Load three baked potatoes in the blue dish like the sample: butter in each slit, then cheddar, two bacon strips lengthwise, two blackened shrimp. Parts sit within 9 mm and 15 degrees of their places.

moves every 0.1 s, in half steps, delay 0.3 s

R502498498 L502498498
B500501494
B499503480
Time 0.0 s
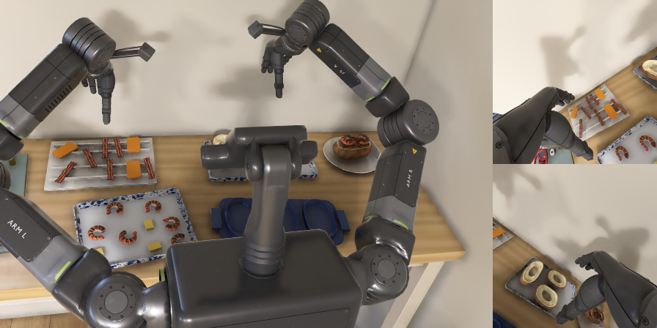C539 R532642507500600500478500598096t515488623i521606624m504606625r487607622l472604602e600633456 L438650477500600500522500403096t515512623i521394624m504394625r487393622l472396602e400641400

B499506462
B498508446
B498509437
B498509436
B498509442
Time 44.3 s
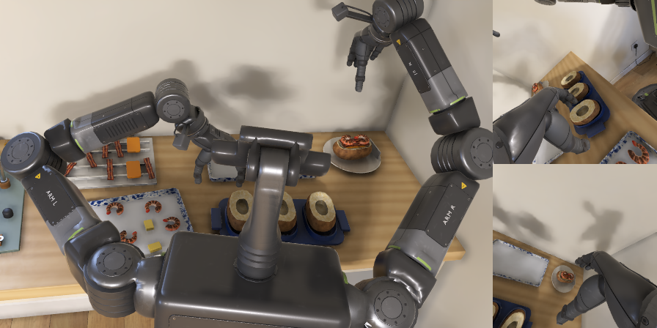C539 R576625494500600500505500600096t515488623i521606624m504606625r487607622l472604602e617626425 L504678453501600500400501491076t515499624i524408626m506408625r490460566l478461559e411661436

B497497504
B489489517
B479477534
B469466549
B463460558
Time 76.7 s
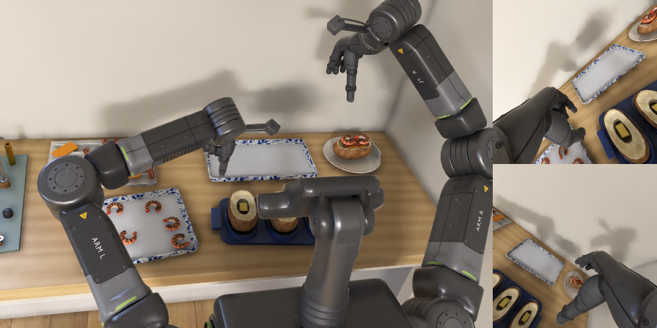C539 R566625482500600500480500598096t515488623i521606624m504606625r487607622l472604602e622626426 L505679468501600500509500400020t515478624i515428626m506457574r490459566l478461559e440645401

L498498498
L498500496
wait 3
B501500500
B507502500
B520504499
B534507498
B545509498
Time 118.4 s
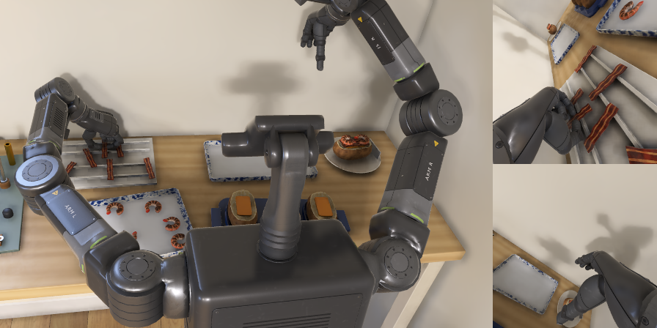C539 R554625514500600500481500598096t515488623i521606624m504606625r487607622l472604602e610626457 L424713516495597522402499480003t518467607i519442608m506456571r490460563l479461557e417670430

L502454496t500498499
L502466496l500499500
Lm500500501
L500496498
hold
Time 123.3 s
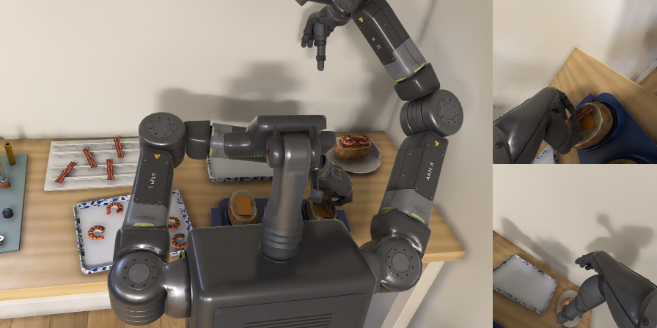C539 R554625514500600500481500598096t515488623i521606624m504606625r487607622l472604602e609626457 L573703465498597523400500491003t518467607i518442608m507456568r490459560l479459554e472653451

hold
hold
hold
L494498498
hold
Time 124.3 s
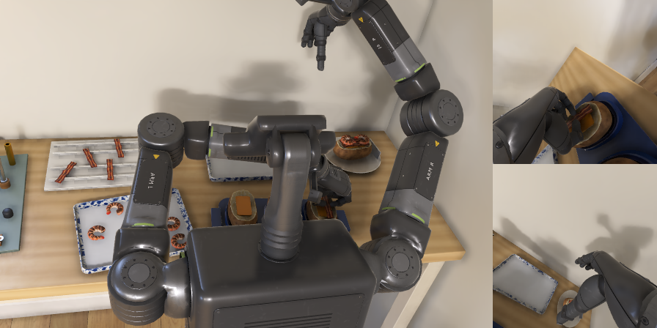C539 R554625514500600500481500598096t515488623i521606624m504606625r487607622l472604602e609626457 L573703465498597523400500491003t518467607i518442608m507456568r490459560l479459554e471653451

Lt500501500i500499500
Lt500502500i500498500
Lt500503500i500496500
Li499495500m500500503r500500502l500500502
Lm500500505r500499503
Lr500499503
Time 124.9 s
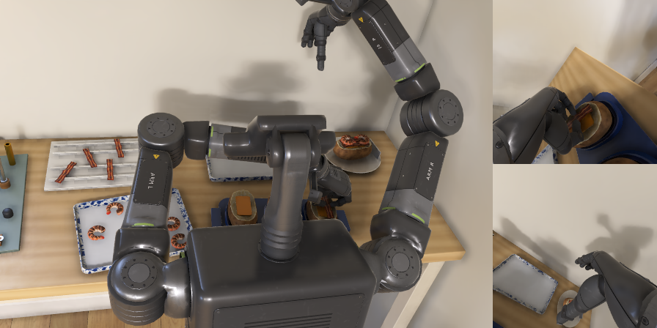C539 R554625514500600500481500598096t515488623i521606624m504606625r487607622l472604602e609626457 L573703465498597523400500492005t518469607i518440608m507456568r490459560l479459554e471653451

L498490498r500500502l500500502
L498480498m500500502r500500502
L488472499500496500500t500503499i500497499
L470470502498486500500r500501501l500501501e476474494
L445474506498474500500t499502500r500501501e457468491
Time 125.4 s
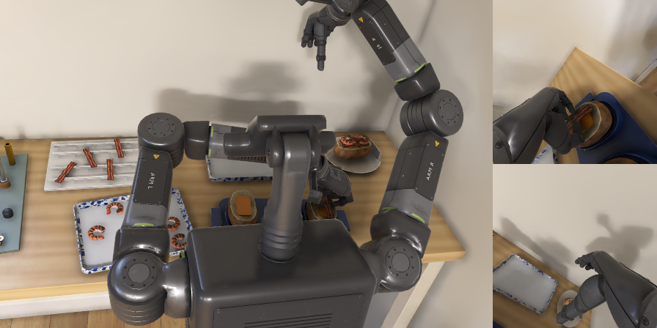C539 R554625514500600500481500598096t515488623i521606624m504606625r487607622l472604602e609626457 L573702465498597523400500492009t518470607i517436608m507457573r490459564l478460557e471653451

L427480508498464500500e443468487
L413486509496458500500r500500501l501500501e433474485
L409490511496458498500
L409492511496458498500
L411492511498458500500
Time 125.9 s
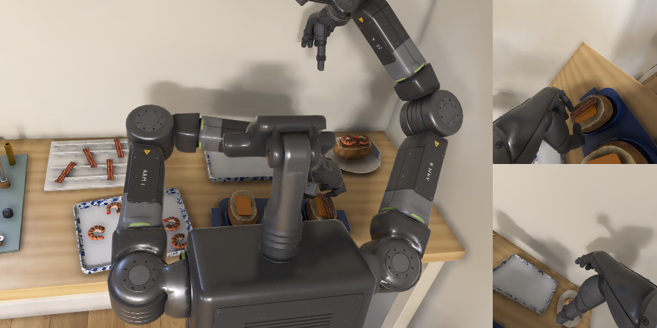C539 R554625514500600500481500598096t515488623i521606624m504606625r487607622l472604602e609626457 L563697466495598521403500475014t517473606i517433607m507457574r490460565l478461559e461646448

L411494511498456500500l500501500
L411496511498458500500e442486475
L409498511496458498500e438486471
L409496511496458498500e438488469
L409496511498458498500
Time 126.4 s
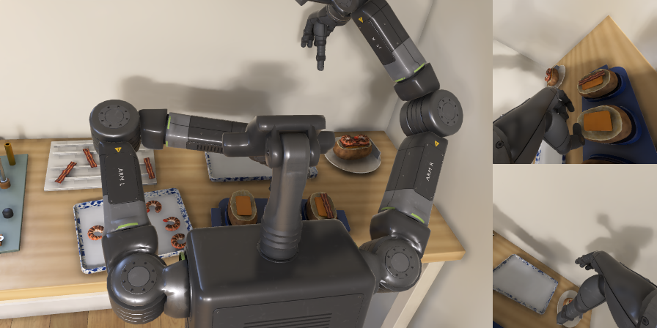C539 R554625514500600500481500598096t515488623i521606624m504606625r487607622l472604602e610626457 L541695469490598516418501443014t517473607i517433607m507457574r490459566l479461559e446643443

L409498511498458500500
L409500511498458500500
L409498513498456498500
L409498511498458498500
L407498511498458498500e451500460
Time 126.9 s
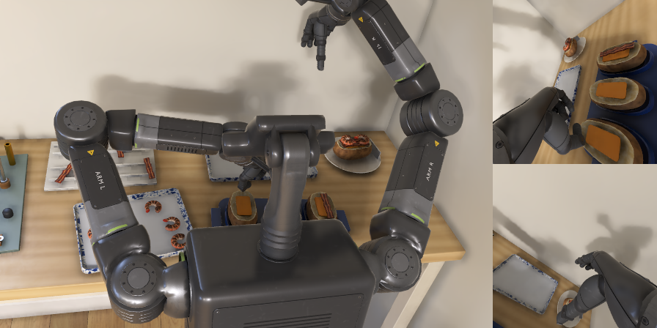C539 R554625514500600500481500598096t515488623i521606624m504606625r487607622l472604602e610626457 L522695472488599510439501421014t517473607i517433607m507457574r490459566l479461559e434642438

L409500511498458498500
L409500511498456498500
L409500511500456498500
L407500511500458498500
L409502511500458498500e461510463
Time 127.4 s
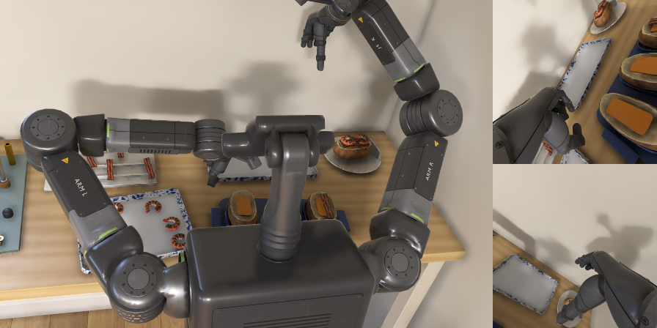C539 R554625514500600500481500598096t515488623i521606624m504606625r487607622l472604602e610626457 L499696475488599504473500404014t517473607i517433607m507457574r490459566l479461559e420643428

L411502511500458496500e465508463
L411502511500458496500e469506463
L409502511500458498500
L407502511500456498500
L409502511502456498500
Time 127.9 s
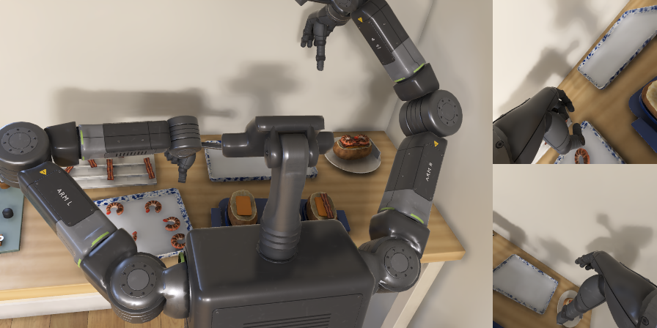C539 R554625514500600500481500598096t515488623i521606624m504606625r487607622l472604602e609627457 L478696478490600500507500400014t517473607i517433607m507457574r490459566l479461559e411645419

L409504511502458498500
L411504509500458498500e482508472
L409504511500458498500
L411502511502458498500
L411504511502458498500
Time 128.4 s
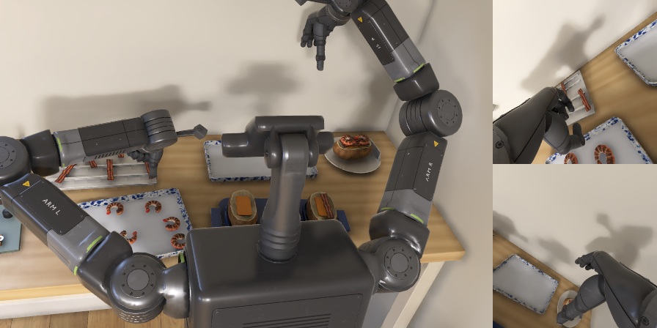C539 R554625514500600500481500598096t515488623i521606624m504606625r487607622l472604602e609627457 L456698480493600497541500409014t517473607i517433607m507457574r490459566l479461559e405648411

L411506509502458498500
L411506509502458498500e491506487
L411506509504458498500
L411506511504456498500
L411508511504456500500
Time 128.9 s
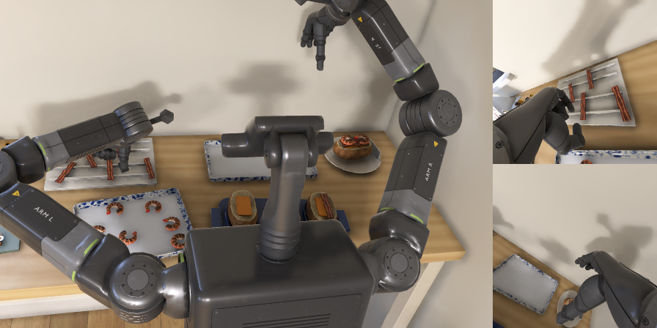C539 R554625514500600500481500598096t515488623i521606624m504606625r487607622l472604602e609627457 L435699483497600496569500428014t517473607i517433607m507457574r490459566l479461559e401651406

L415510509502458500500
L421512508502460500500
L431514507504460500500e503504508
L447514506504464500500
L470512504502472500500
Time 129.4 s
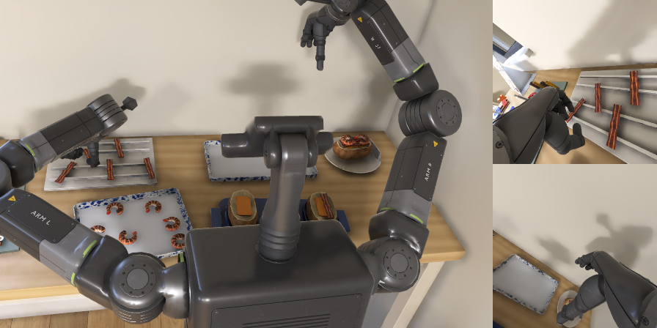C539 R554625514500600500481500598096t515488623i521606624m504606625r487607622l472604602e609627457 L414702486499600498590500456014t517473607i517433607m507457574r490459566l479461559e400653405

L486508501502484500500
hold
L500498498500498500500
hold
hold
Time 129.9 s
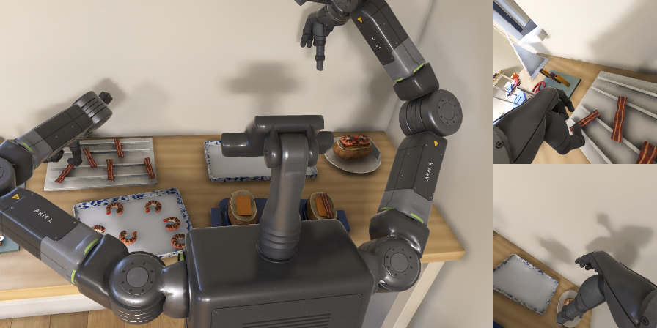C539 R554625514500600500481500598096t515488623i521606624m504606625r487607622l472604602e610626457 L405705487500600500597500477014t517473607i517433607m507457574r490459566l479461559e401654407

hold
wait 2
L504498498
L506498498
hold
hold
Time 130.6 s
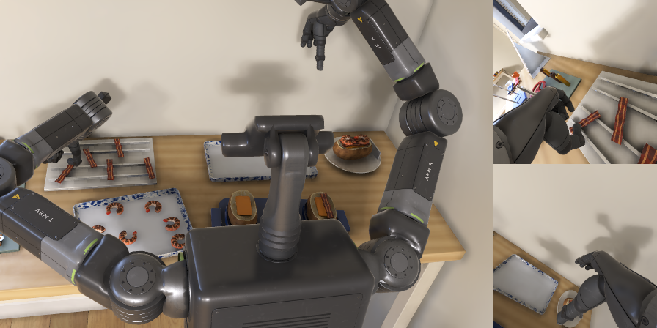C539 R554625514500600500481500598096t515488623i521606624m504606625r487607622l472604602e610626457 L404705487500600499597500478014t517473607i517433607m507457574r490459566l479461559e401654407

hold
L502520498502500500500
L502540498
L500548498
L500536498
L500518498
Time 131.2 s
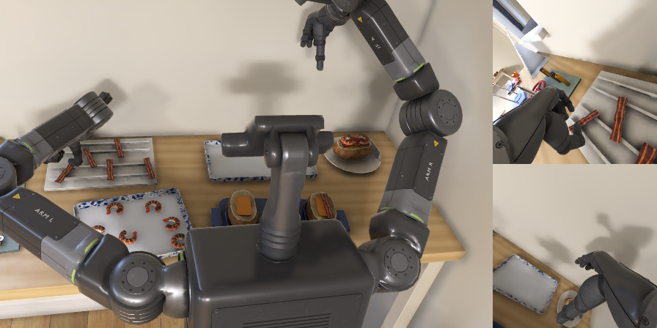C539 R554625514500600500481500598096t515488623i521606624m504606625r487607622l472604602e610626457 L405707487500600500597500478014t517473607i517433607m507457574r490459566l479461559e401656407

L502506498
hold
Lt500497500i500502500
Lt500495500i500505500
hold
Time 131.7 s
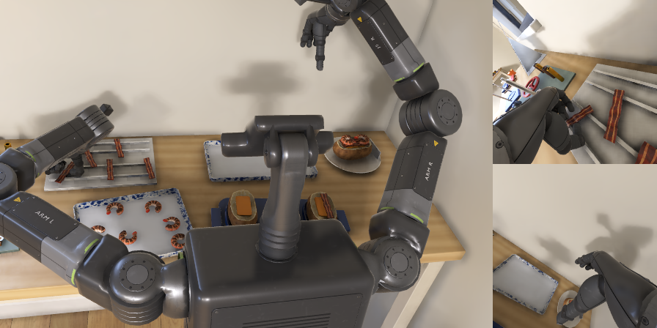C539 R554625514500600500481500598096t515488623i521606624m504606625r487607622l472604602e610626457 L405714487500600500597500478014t517473607i517433607m507457574r490459566l479461559e401658407

Li501505500
Li501505500
Lt500499500i500505500
Lt500498500i500505500
Lt501500500i500501500
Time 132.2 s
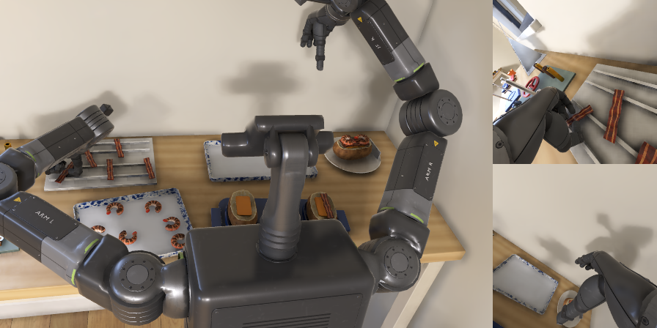C539 R554625514500600500481500598096t515488623i521606624m504606625r487607622l472604602e610626457 L405714487500600500597500478005t517468607i518440608m507457574r490459566l479461559e401658407

Lt501498498i501502498m500500499r500500499
Lt501497498i501503498m500500497r500500497l501500497
hold
L502490498t500497499i501504499m500500497r500500497
L502482498m500500497r500500497l500500497
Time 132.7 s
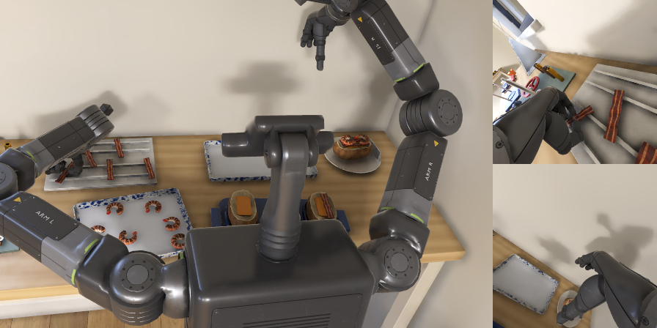C539 R554625514500600500481500598096t515488623i521606624m504606625r487607622l472604602e610626457 L405714487500600500597500478003t518467606i519442608m507457573r490459565l479461559e401658407

L502470498t500496498i500505498m500500497
L500464498m500500497r500500497
L500456498m500500497l500499498e504476500
L500454498e504478500
L502466498m500499498r499499498l500499499
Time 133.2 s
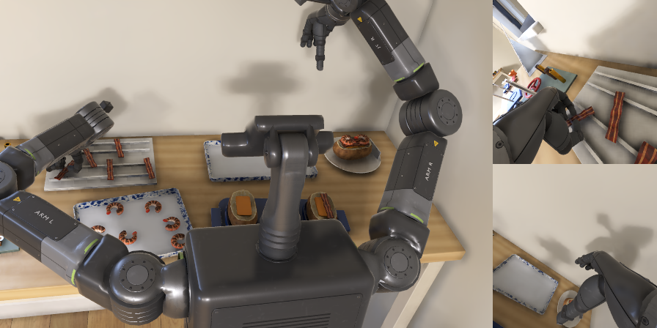C539 R554625514500600500481500598096t515488623i521606624m504606625r487607622l472604602e610626457 L405710487500600500597500478003t518467607i518442608m507456568r491460560l479461554e401656407

hold
hold
Lm500500499r500499499l500499499
hold
L508492499500504500500
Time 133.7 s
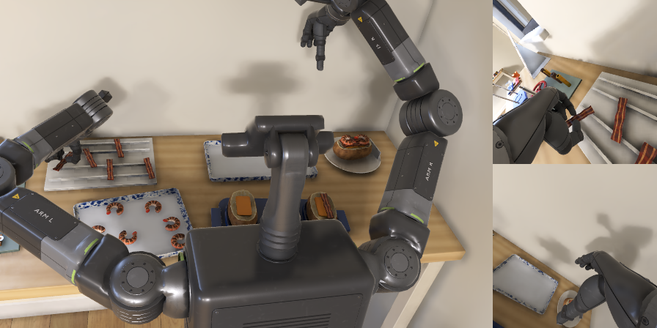C539 R554625514500600500481500598096t515488623i521606624m504606625r487607622l472604602e610626457 L405704487500600500597500478004t518467607i518442608m507455565r490459558l478460552e401654407

L520482496500514500500
L539474493500526500500
L559474491502536500500
L575478488500540500500
L585480487500544500500
L589480485500542500500e500486498
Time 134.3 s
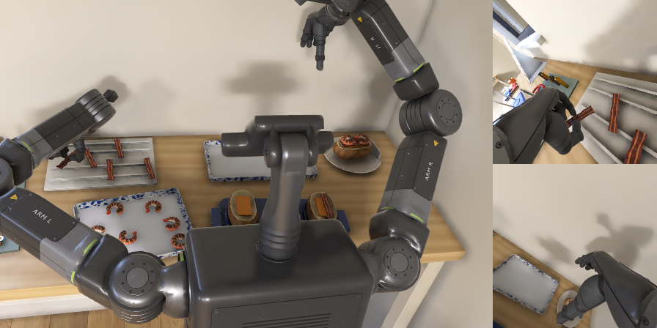C539 R554625514500600500481500598096t515488623i521606624m504606625r487607622l472604602e610626457 L411701486500600500593500465003t518467607i518442608m507456564r490458557l478459552e400653405

L591484485500544500500e504486500
L593486485500542500500e506488506
L591488485500542500500e507494511
L591488485500542498500e511490513
L591488485500544498500
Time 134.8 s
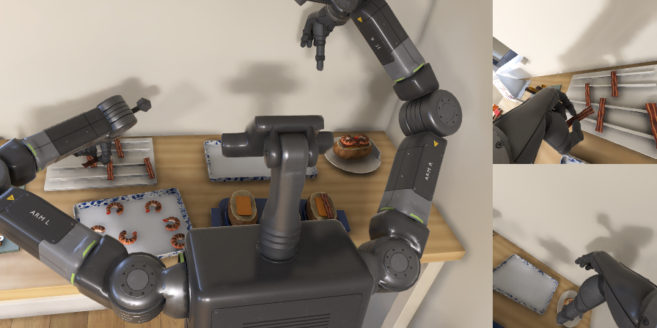C539 R554625514500600500481500598096t515488623i521606624m504606625r487607622l472604602e609626457 L429697484500600501578501437003t518467607i518442608m507456564r490458557l478459552e400651404

L591490485500542500500
L593490485500542500500t499496498i501505497
L593492485500542500500
L593492485500544498500
L591492485500544498500e520488526
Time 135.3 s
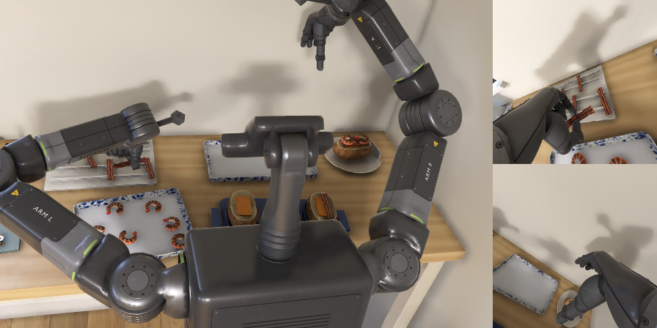C539 R554625514500600500481500598096t515488623i521606624m504606625r487607622l472604602e609627457 L450695481500600501552501415003t518467607i518442608m507456564r490458557l478459552e402649407

L591492485500542500500e520486528
L591494485500542500500e526486532
L591496485500542500500e529492536
L591494487500542498500e527494534
L591494485500542498500e531494537
